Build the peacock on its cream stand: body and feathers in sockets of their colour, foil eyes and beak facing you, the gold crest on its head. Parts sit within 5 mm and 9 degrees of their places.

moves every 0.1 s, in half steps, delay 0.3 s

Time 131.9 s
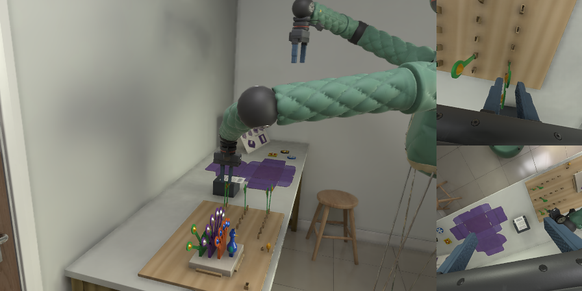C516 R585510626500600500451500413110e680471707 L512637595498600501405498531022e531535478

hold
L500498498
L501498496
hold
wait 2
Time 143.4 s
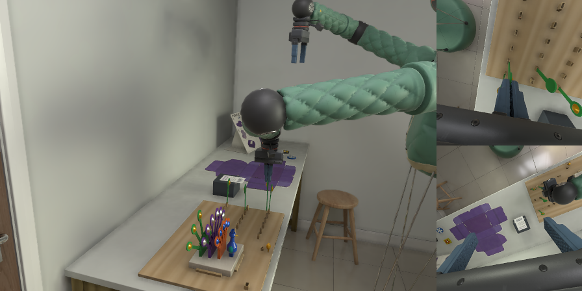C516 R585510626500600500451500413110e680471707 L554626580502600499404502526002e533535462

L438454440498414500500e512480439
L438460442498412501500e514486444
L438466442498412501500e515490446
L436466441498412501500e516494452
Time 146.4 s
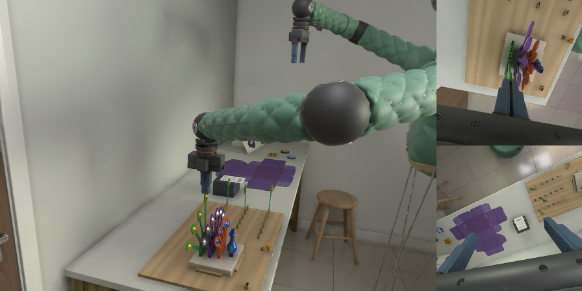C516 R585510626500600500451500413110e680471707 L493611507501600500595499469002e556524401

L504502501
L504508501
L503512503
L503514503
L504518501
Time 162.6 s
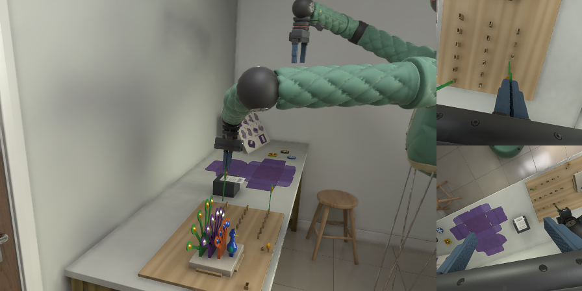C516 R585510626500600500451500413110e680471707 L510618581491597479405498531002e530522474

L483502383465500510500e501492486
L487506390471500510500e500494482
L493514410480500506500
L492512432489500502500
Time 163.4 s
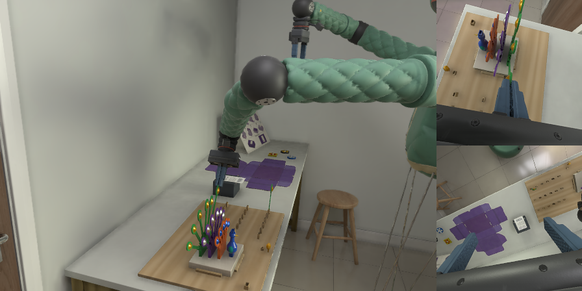C516 R585509626500600500451500413110e680471707 L503620539483581444405501530002e532515459

hold
hold
hold
L502496499
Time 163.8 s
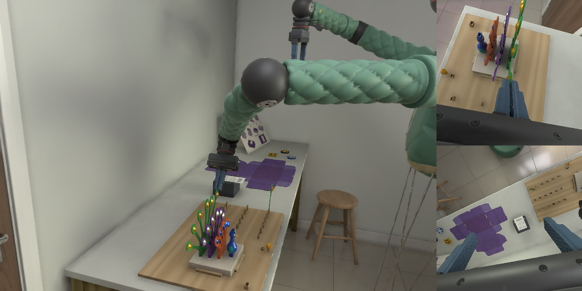C516 R585510626500600500451500413110e680471707 L503621537483581444405500530002e532516457

hold
L502494500
hold
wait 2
L503504497
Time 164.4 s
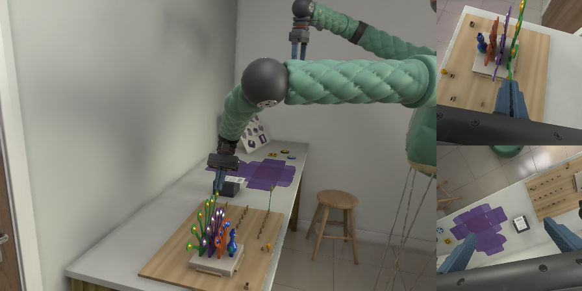C516 R585510626500600500451500413110e680471707 L503621537483581444405500530002e532516457

L502508492
L500510490
L498510489
L499514487
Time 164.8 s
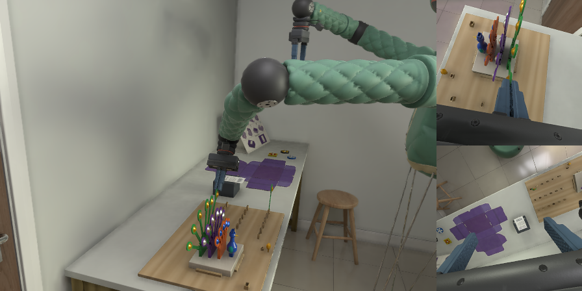C516 R585510626500600500451500413110e680471707 L503622536483581444405500530002e532516457

L497518485
L497514487
L498510491
hold
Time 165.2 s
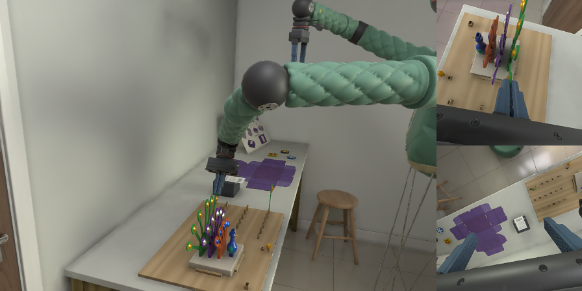C516 R585510626500600500451500413110e680471707 L502625534483581444405500530002e532518456

hold
hold
hold
hold
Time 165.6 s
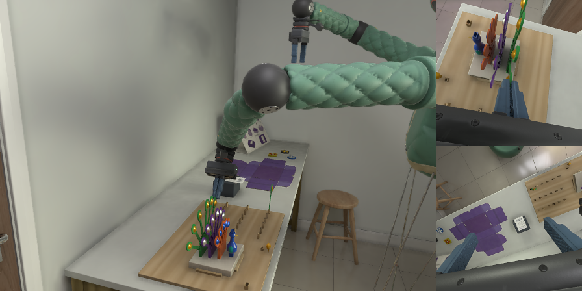C516 R585510626500600500451500413110e680471707 L501628532483581444405500530002e532520455

hold
hold
L504498501
hold
hold
hold
L502496500500500500517
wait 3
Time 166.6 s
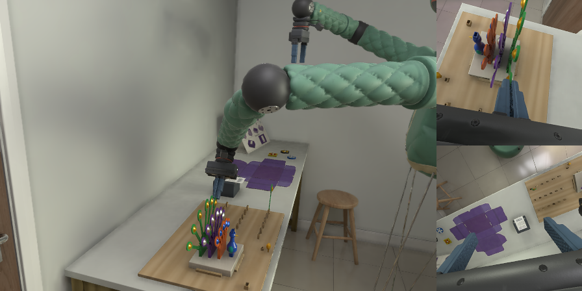C516 R585510626500600500451500413110e680471707 L501628533483581444405500530002e532520455

L505488505
L509476514e496492526
Re489508502 L519464531
L538460548e492488543
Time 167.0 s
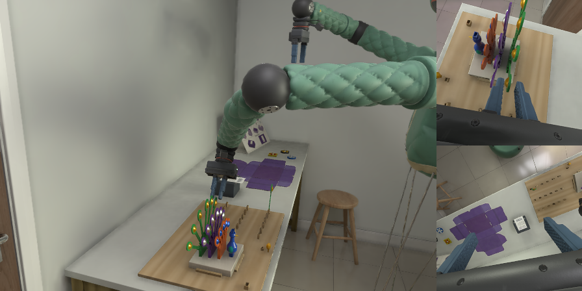C516 R585510626500600500451500413110e680471707 L501628533483581444405500530019e532520455

L559470562507500498503e494500544
L574470575517500496500e494502534
L587488576526500494500e497516520
L593502574531502491500e498526516
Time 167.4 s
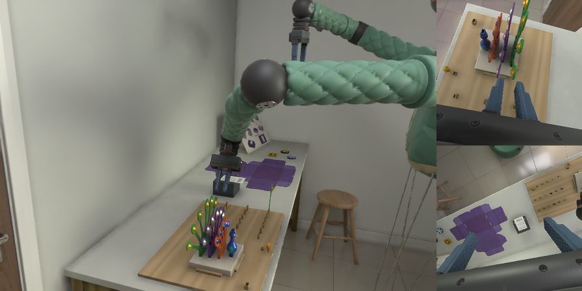C516 R585510626500600500451500413110e680472707 L507622540483581444405500530019e532517459

L591498575535500490500
L594508578535500490500
L592512580537500490500e500542516
L587512583537500490500e500538518
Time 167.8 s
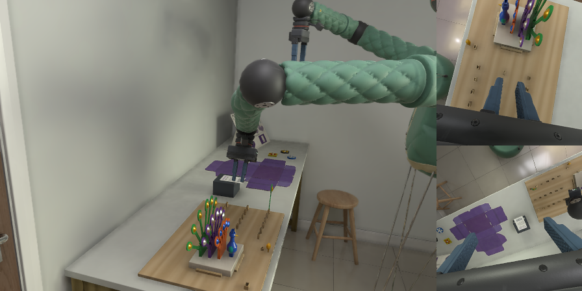C516 R585509626500600500451500413110e680471707 L524619556486591460405499531022e531517461

L585516582535500490500e500544525
L587520585533502489500e500548533
L580526577527502492500e500548541
L570534568517500496500e501546558
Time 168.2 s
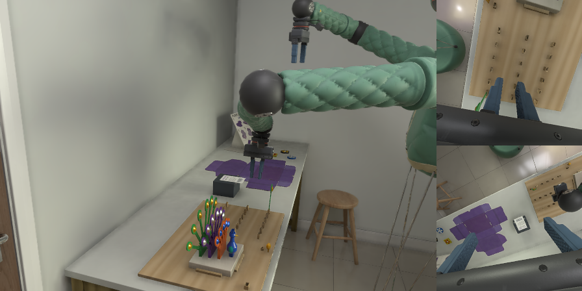C516 R585510626500600500451500413110e680471707 L542622573493599485405498530022e531524463

L551542551
L533546533
L515542514
L506530501
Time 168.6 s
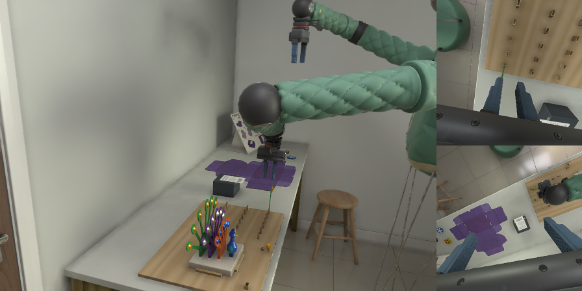C516 R585510626500600500451500413110e680471707 L558628588497600500405497531022e531532470

L500514498
L501504496
hold
L502498499
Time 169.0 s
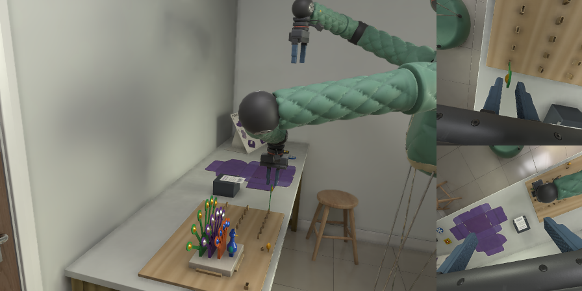C516 R585510626500600500451500413110e680471707 L560637591497600500405497530022e532538476

hold
hold
hold
L499498496
hold
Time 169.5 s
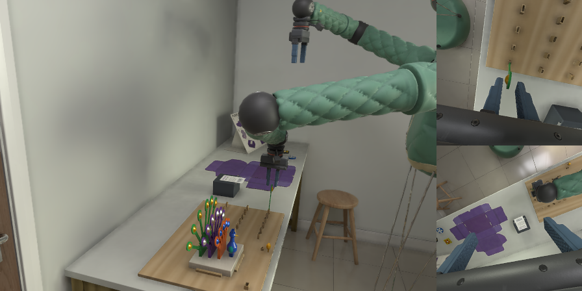C516 R585510626500600500451500413110e680471707 L560637591497600501405497530022e532539476

hold
hold
hold
L502498499500500500478
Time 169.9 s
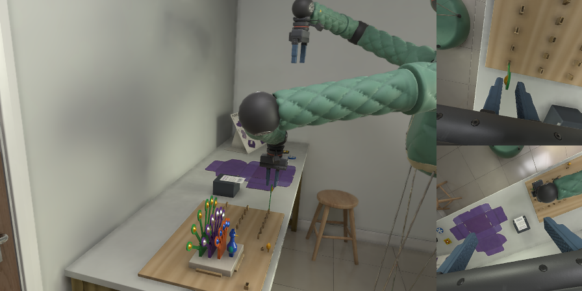C516 R585510626500600500451500413110e680471707 L560637591497600501405497530022e532539476

hold
hold
hold
L500488498
L502470499
